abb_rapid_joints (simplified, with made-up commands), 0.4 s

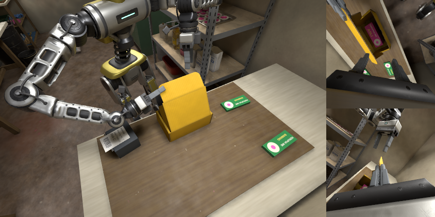R joints 48 67 -80 106 14 45 -4, 403 -121 248, 23 96 14, 60 -25 76, 2. L joints 93 29 -81 110 -94 89 107, 419 37 292, 20 -15 -97, -41 88 -22, 64. Torso joints 436. Base. Camera 728 -429 662, -47 44 -77, 74 67 -7
T_ROB_R: MoveAbsJ [47.5,66.6,-80.1,105.9,14.1,45.2,-4.4], v10, fine, tool0;
T_ROB_R: g_MoveTo 2.3;
T_ROB_L: MoveAbsJ [93.1,28.5,-80.9,110.2,-94.1,88.8,107.4], v10, fine, tool0;
T_ROB_L: g_MoveTo 63.8;
Set_torso [436.0];
Set_base [0.0,0.0,0.0];

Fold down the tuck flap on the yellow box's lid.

T_ROB_R: MoveAbsJ [42.3,66.2,-78.2,107.2,2.4,41.3,-38.6], v150, fine, tool0;
T_ROB_R: g_MoveTo 0.0;
T_ROB_L: MoveAbsJ [89.4,13.7,-80.7,92.6,-88.3,87.7,132.7], v300, fine, tool0;
Set_base [0.0,0.1,0.0];
